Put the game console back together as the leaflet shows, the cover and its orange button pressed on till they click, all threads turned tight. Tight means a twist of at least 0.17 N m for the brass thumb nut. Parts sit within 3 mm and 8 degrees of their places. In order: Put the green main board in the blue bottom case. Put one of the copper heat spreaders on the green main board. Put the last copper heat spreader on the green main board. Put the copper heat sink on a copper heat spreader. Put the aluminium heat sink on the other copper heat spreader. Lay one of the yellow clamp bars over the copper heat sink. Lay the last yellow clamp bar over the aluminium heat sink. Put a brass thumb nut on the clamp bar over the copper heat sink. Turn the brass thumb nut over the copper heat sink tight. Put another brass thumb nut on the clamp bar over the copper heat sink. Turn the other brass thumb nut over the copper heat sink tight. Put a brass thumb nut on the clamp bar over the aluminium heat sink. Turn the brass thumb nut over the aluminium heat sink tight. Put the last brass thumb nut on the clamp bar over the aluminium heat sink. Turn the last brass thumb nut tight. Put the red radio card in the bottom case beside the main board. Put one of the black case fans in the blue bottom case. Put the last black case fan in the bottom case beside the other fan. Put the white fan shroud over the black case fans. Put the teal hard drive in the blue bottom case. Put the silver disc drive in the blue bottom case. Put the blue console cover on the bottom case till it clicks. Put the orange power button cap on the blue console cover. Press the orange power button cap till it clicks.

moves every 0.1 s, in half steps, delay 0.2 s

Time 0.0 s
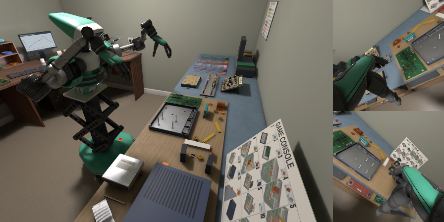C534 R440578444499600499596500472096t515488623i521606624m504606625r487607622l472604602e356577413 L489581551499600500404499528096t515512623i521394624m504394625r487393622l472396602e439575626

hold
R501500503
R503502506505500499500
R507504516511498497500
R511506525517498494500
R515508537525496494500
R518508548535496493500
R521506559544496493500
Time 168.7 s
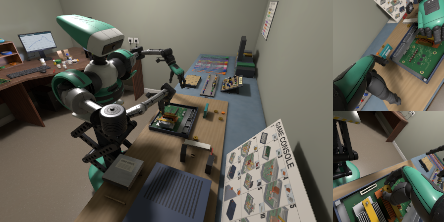C534 R491642464500600500477500597017t515531624i523562625m506564625r490543556l478541551e449592375 L516621516501600500429500571096t515510623i524396625m506395626r490459566l479461560e442586594

R500492500t500499500i500503500m500503500 L579514461500514500500t500490500i500510500m500511500
R500488500t500498500i500503500m500503500 L589516455501516498500t500488500i500510500m500512500
R500484500t500494500i500505500m500504500r500500503l500499502 L597518450501520498500t500488500i500510500m500512500
R499482497500502500500r500499504l500498505 L600518448499522497500t500491500i500511500m500512500
R498472487500508500500t501497500r500497504l500499504 L603518447498522499500t500500499i500501499m500502499
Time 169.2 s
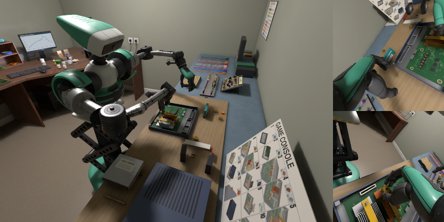C534 R491641464500600500477500597023t514528625i523565625m506567626r490543556l478541551e449591375 L534625507500600500437500578058t515488625i523416626m506415626r490459566l479461560e462585587

R497464473500516500500i500502501r500498505 L604518450501522498500t500495499i500503499m500503499r500500498l500500498e584500420
R496466449500526500500r500499505l500500502 L602518449501522498500t500498500i500504500m500504500r500500501l500501500e583500407
R495472425500534500500r500501503e443476439 L602520449499522497500t500498500i500503500m500503500r500501500l501500500e574506398
R493478405500544500500r500500502 L596534452499518497500r500500501l500500501
R492482395500554500500r500500502l501500502 L585548458499514497500t500499500i500501500m500501500
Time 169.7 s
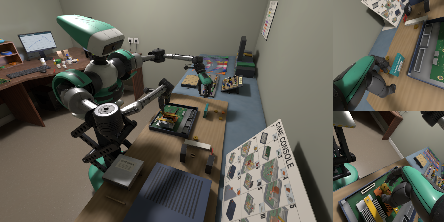C534 R491634459500600500488500599032t515523625i523571626m506570626r490540563l478540556e444588369 L561630494499600500454499589038t515478624i523425625m506425625r490460565l479461559e486585567

R491486390500560500500 L562560469499510497500t500494499i500503500m500503500r500500498l500500499
R491484390500564500500e395484442 L540564479501506498500t500499500i500500501m501500500r500500501l501500500
R488484391500566500500l500499501e391484452 L521558492t500502500i501500500m501500500r500500501
R482486392499566502500e391486464 L508546498i500499500l500500501
R477486393499568502500 L502526501
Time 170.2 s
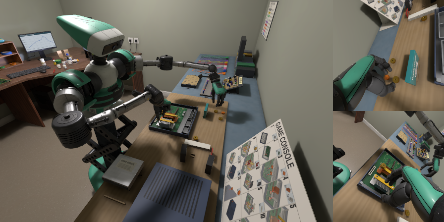C534 R489630434501600500531499595032t515523625i523571626m506570626r490540566l479540559e420584351 L579641484499600500465500594032t515475624i523428625m506428625r490460565l479461559e498591541

R470486394499568502500 L499508502499500497500
R462486396500566500500
R455486399498562499500 L500498500i500501500
R449486402497558501500
R443486404499554502500
